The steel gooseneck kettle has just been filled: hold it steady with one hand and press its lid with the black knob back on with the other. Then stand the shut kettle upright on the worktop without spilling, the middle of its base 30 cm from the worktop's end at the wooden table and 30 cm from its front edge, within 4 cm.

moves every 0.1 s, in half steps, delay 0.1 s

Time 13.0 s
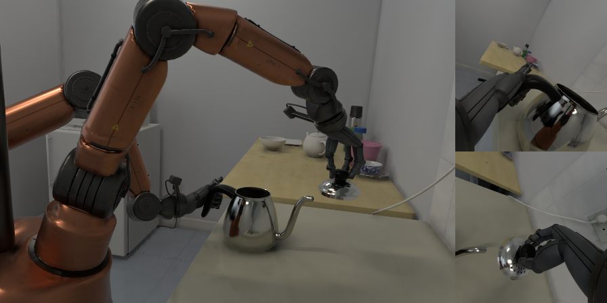C512 R564548445500600500590500544027t510519604i519558605m503561605r489553602e475482405 L506582478598512486485506401000t555420567i519457566m505456564r490457563e419516471

R430486541499496498500
R422490547500496500500 Lm500500499
R418498548t505534486r500497499 Lm501500500
R420504548500496500500
R421510545 Lm500500499
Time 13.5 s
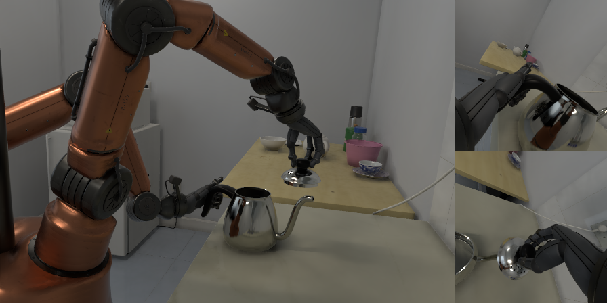C512 R544547456500600500589500546027t511519604i519558605m504561605r489553602e466480396 L506582478598512486485506401000t555420567i519457566m504456564r490457563e419516471

R425514544501496502500
R428516542
R433514538500498500500t506534486i498480493r501498499 Lm500500501
R447510529500498500500 Lm500500501
R465506520 Lm500500499
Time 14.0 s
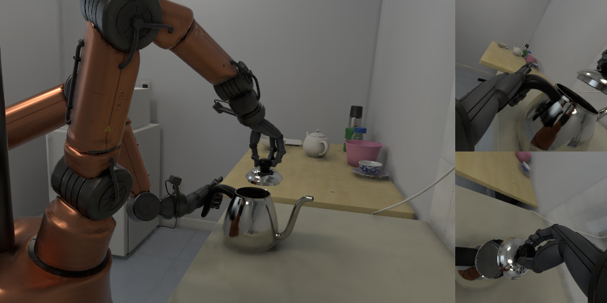C512 R525550468501600500587499549027t512519604i519558605m504561605r489553602e461479395 L506582478598512486485506401000t555420567i519457567m504457564r490457563e419516471

R481504512 Lm500500501
Lm500500501
R498500501500498500500 Lm500500499
hold
hold
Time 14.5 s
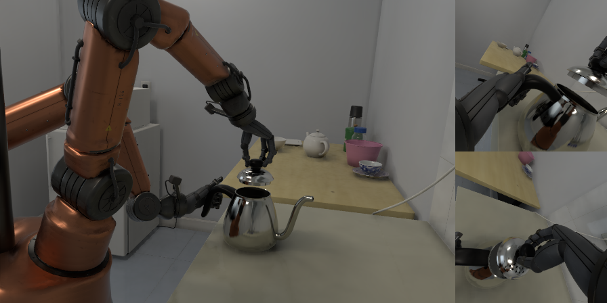C512 R521551470500600500587500550027t513519604i519558605m503560605r490552602e460478396 L506582478598513486485506401000t555420567i519457567m504457565r490457563e419516471

R497502499
R496510500503500501500
R496520500504500500500
R496528500506500500500
R496528500
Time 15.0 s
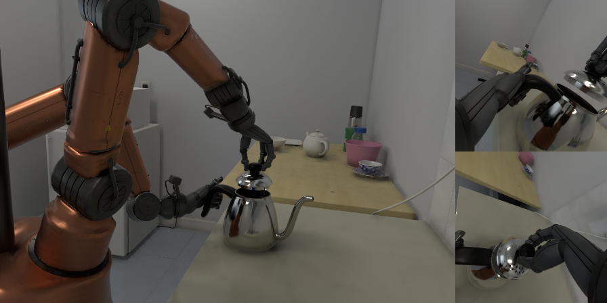C512 R521555470500600503587499550027t513519604i519558605m503560605r490552602e460478396 L506582478598512486485506401000t555420567i519457567m504457564r490457563e419516471

R497524499
R500520500
R500520500
R498520501
R497520499
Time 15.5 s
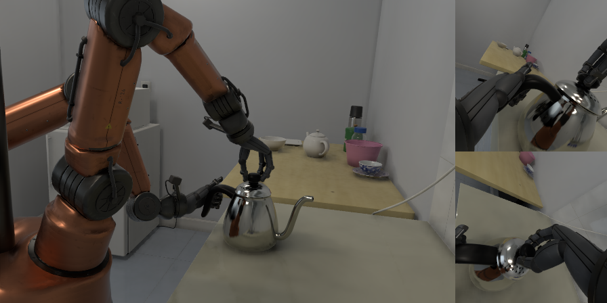C512 R521561470500600504587498550027t513519604i519558605m503560605r490552601e461478399 L506582478598512486485506401000t555420567i519457567m504457564r490457563e419516471

R497524499
R499526498m500488496r500497499
R499522498
Rt503534485i498480493m500487497
hold
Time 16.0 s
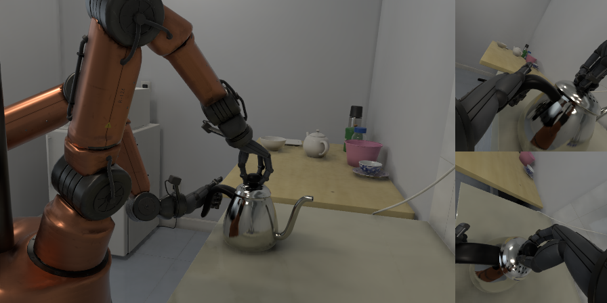C512 R520563470501600505587497550022t514522604i518555605m503558604r489551601e461477401 L506582477598512486485506401000t555420567i519457567m504457564r490457563e419516472

hold
Rt503533486i500481493m501489497
Rt501517495i500491497m501494499r500499500 Lm500500499
Rt500499500i501500500m501500500r500501500
R501514497t500498500i499503500m500502500r500503500
Rt500496500i499504500m499505500r500505500
Rt500488500i499513500m499513501r499516500
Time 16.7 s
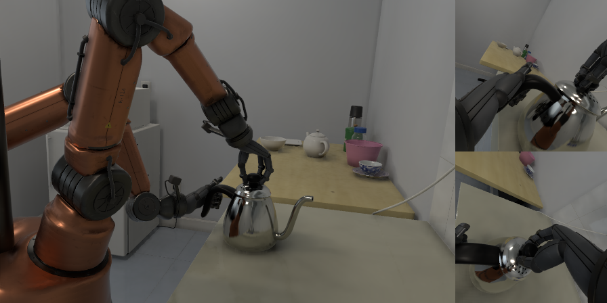C512 R521563470501600504587497550024t513520604i518556605m503558603r489552601e461477401 L506582477598512486485506401000t555420567i519457567m504457564r490457563e419516472

Rt500473500i500526500m500527501r500522502
Rt500470499i500528499m501525501
Rt500470498i501515500m501512501r501516500
Rt500489498i501502500m501500500
Rt500503501
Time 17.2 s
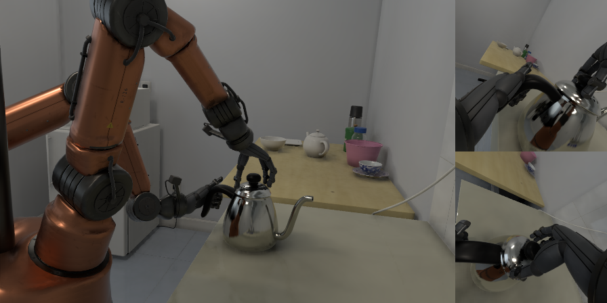C512 R521565470500600504587498550079t513492603i517584604m503585605r489576603e462477402 L506582478598512486485506401000t555420567i519457566m504457564r490457563e419516471

Rt500509502
R500496500t500508502
R500494500
R500492500
R500492500
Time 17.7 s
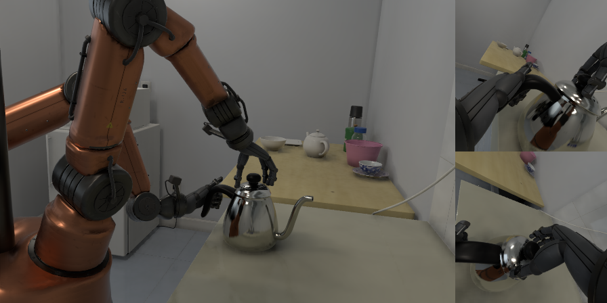C512 R521564470500600504587498550071t513497605i518581605m503581605r489581602e462477401 L506582478598512486486506401000t555420567i519457566m504457564r490457563e419516471

R500490500
R498484501
R498472501
R502460495499502498500
R507452489501504497500
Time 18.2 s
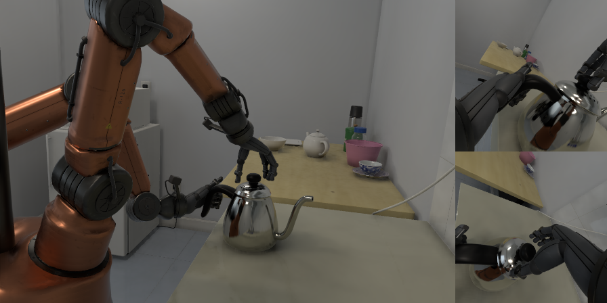C512 R521560470500600504587498550071t513497605i518581605m503581605r489581602e461478399 L506582478598512486486506401000t555420567i519457566m504457564r490457563e419516471

R516454475501506497500 L500498500499500498500
R529460457500510496500 L500494500498500494500
R539466440502516493500 L500490500493500488500
R547470427501522491500 L500484500490500480500
R551472419500522489500 L499476498490500478500t499499500
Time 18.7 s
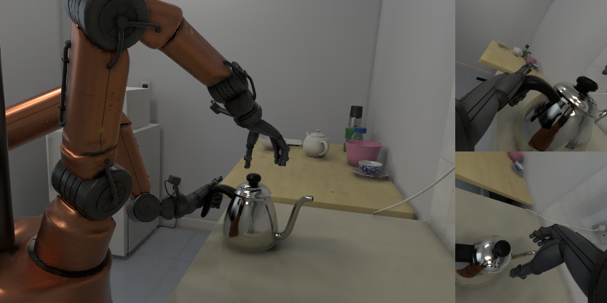C512 R527549461504600505591494542071t513497605i518581605m503581605r489581602e456479391 L506581478599507486486505401000t555420567i519457566m504457563r490457563e419517472

R552472418500522489500 L499470498490500480500t497499500i500500499
R552472418500522489500 L502468499494500483500t497498499i500500499
R551474419500522489500e487504488 L502466499496500489500i500500499
R547474422503520490500 L499470498t497499499
R545476427503520490500 L497476499t497499500i500500498m500500499
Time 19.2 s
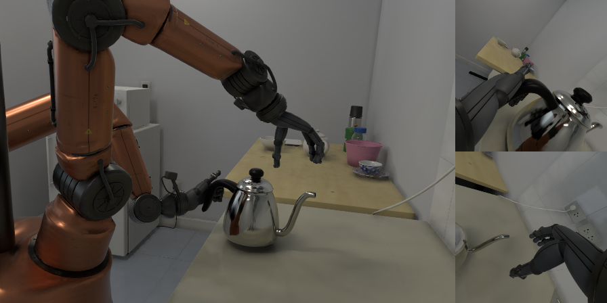C512 R542541438515599503596485522071t513497605i518581605m503581605r489581602e450480386 L507574478599493486486500401000t552418567i518458570m504457564r490457563e418518474

R536480443501516491500 L500484500498500494500t496499500i500500498r500500499
R524486463500510494500 Lt496499499m500500499e502498495
R513492478499506498500 Li500500498
L499494498498500494500t498499499i501499493m500499497r500500499
hold
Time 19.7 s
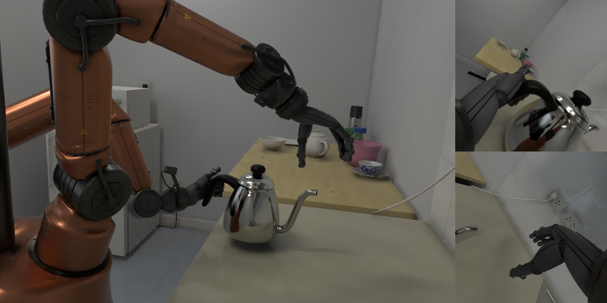C512 R551537425520598503597479510071t513497605i518581605m503581605r489581602e449480386 L507572477599492486486500401000t546417566i518459572m504458565r490457562e417516473

L498496501r500500499
Lr500500499
L497496499497500497500m500500498
L500496500
L506496500r500500499
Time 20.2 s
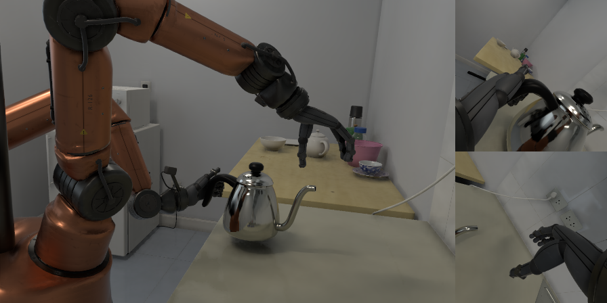C512 R551537425520598502597480510071t513497605i518581605m503581605r489581602e450480386 L506572477599491486486500401000t546416565i519458570m504457564r490457561e418516473

L516496496499502496500
L529494493
L542496493497504497500
L557496491497504497500r500500499
L567496490499504496500i500499495
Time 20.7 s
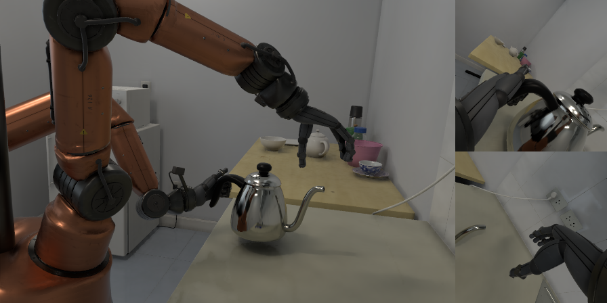C512 R551537425520598502597479510071t513497605i518581605m503581605r489581602e450480386 L513572477598491485485500401000t546416565i519458570m504458564r490457560e419518472

L572494488499504496500
L574496487497504497500
L574494487499506496500
L574494487499506496500
L574494487497504497500
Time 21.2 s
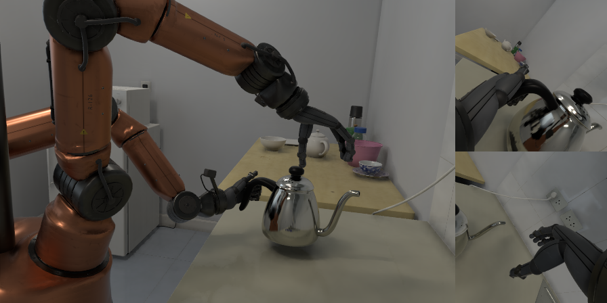C512 R551537425520598502597479510071t513497605i518581605m503581605r489581602e450480386 L532572473598491480480500402000t546416565i518458570m504458564r490457559e426528467

L572496488497504497500
L564498489499504496500
L553502493499504496500
L538506494
L524510495
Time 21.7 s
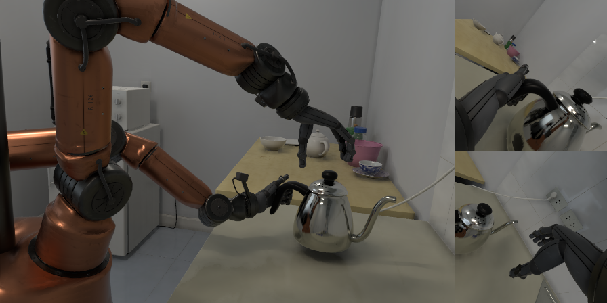C512 R551537425520598502597480510071t513497605i518581605m503581605r489581602e450480386 L551573471597491476476500403000t546416565i518458570m504458564r490457559e433544459

L512514498
L504516499
L500514500
L498510501
L498506501
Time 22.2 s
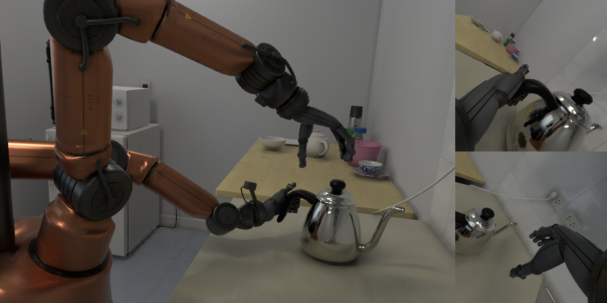C512 R551537425520598502597480510071t513497605i518581605m503581605r489581602e450480386 L554578470597491476476500403000t546416565i518458570m504458564r490457559e434553455

L498504501
L500502500
hold
L499500498t501500500
hold
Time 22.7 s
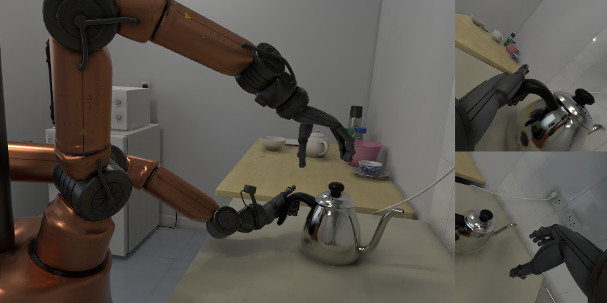C512 R551537425520598502597479510071t513497605i518581605m503581605r489581602e450480386 L554579470597491476476500403000t546416565i518459569m504458564r490457559e435556455

hold
L498502501500502500500i500499497m500499499
Lt502501501i500496503m500497508r500499509
L500502500497500499500t505502501i500486513m500487522r500492521
Lt506503502i501475518m500476527r500482526
